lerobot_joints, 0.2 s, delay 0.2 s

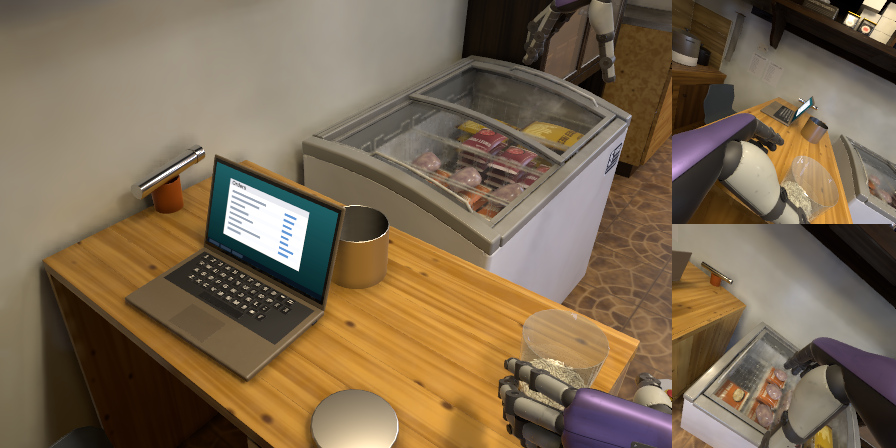R joints 103 16 -76 97 65 -98 76, 765 1 1233, 0 0 -100, 100 0 0, 168, tips 26 -18 216, 37 182 218, 7 183 219, -22 184 213, -49 181 180. L joints -12 20 79 118 90 -94 26, 380 747 1030, 51 -72 -47, -82 -58 0, 168, tips 27 18 216, 37 -182 218, 7 -183 219, -22 -183 213, -49 -180 180. Torso joints 475. Camera 244 1473 1765, 54 -62 -57, -76 -65 0
{"right_j1.pos": 102.8, "right_j2.pos": 16.4, "right_j3.pos": -75.9, "right_j4.pos": 97.2, "right_j5.pos": 64.5, "right_j6.pos": -98.4, "right_j7.pos": 75.7, "right_grip.pos": 100, "right_thumb_x.pos": 26.2, "right_thumb_y.pos": -18.5, "right_thumb_z.pos": 216.2, "right_index_x.pos": 36.9, "right_index_y.pos": 182.3, "right_index_z.pos": 218.3, "right_middle_x.pos": 6.9, "right_middle_y.pos": 183.1, "right_middle_z.pos": 219.3, "right_ring_x.pos": -21.9, "right_ring_y.pos": 183.8, "right_ring_z.pos": 212.8, "right_little_x.pos": -49.1, "right_little_y.pos": 180.7, "right_little_z.pos": 180.0, "left_j1.pos": -12.1, "left_j2.pos": 19.5, "left_j3.pos": 78.7, "left_j4.pos": 118.2, "left_j5.pos": 89.6, "left_j6.pos": -94.4, "left_j7.pos": 25.6, "left_grip.pos": 100, "left_thumb_x.pos": 26.5, "left_thumb_y.pos": 18.0, "left_thumb_z.pos": 216.4, "left_index_x.pos": 36.8, "left_index_y.pos": -181.8, "left_index_z.pos": 218.5, "left_middle_x.pos": 7.0, "left_middle_y.pos": -182.5, "left_middle_z.pos": 219.2, "left_ring_x.pos": -21.9, "left_ring_y.pos": -183.2, "left_ring_z.pos": 212.8, "left_little_x.pos": -48.9, "left_little_y.pos": -180.2, "left_little_z.pos": 180.3, "t1.pos": 475.2}

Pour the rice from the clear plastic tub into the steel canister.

{"right_j1.pos": 102.8, "right_j2.pos": 16.4, "right_j3.pos": -75.9, "right_j4.pos": 97.2, "right_j5.pos": 64.5, "right_j6.pos": -98.5, "right_j7.pos": 75.7, "right_grip.pos": 100, "right_thumb_x.pos": 26.1, "right_thumb_y.pos": -18.5, "right_thumb_z.pos": 216.2, "right_index_x.pos": 36.9, "right_index_y.pos": 182.3, "right_index_z.pos": 218.3, "right_middle_x.pos": 6.9, "right_middle_y.pos": 183.1, "right_middle_z.pos": 219.3, "right_ring_x.pos": -22.0, "right_ring_y.pos": 183.8, "right_ring_z.pos": 212.8, "right_little_x.pos": -49.1, "right_little_y.pos": 180.7, "right_little_z.pos": 180.0, "left_j1.pos": -10.7, "left_j2.pos": 15.0, "left_j3.pos": 74.4, "left_j4.pos": 122.0, "left_j5.pos": 85.5, "left_j6.pos": -92.1, "left_j7.pos": 25.4, "left_grip.pos": 92, "left_thumb_x.pos": 26.7, "left_thumb_y.pos": 8.0, "left_thumb_z.pos": 217.8, "left_index_x.pos": 36.7, "left_index_y.pos": -172.4, "left_index_z.pos": 219.4, "left_middle_x.pos": 7.0, "left_middle_y.pos": -173.6, "left_middle_z.pos": 219.2, "left_ring_x.pos": -21.8, "left_ring_y.pos": -174.3, "left_ring_z.pos": 212.7, "left_little_x.pos": -48.9, "left_little_y.pos": -173.7, "left_little_z.pos": 183.8, "t1.pos": 475.7}
